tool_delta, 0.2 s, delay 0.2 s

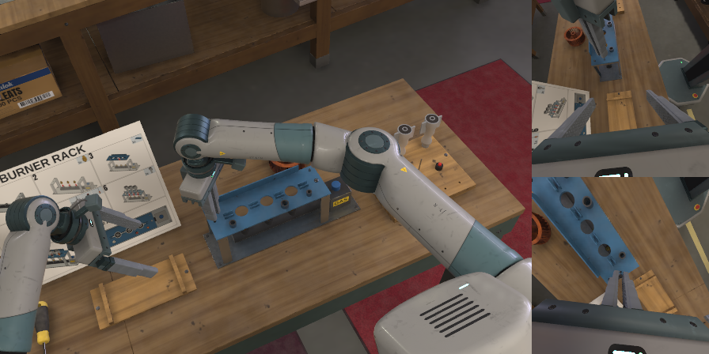R -185 1000 691, 0 100 0, -33 0 -94, 10. L -327 965 581, 51 83 23, 41 0 -91, 120. Base. Camera 1162, -5 78 62, 100 6 0

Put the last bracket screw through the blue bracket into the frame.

R499499523500500494491 L500500500500500500500 B500500500
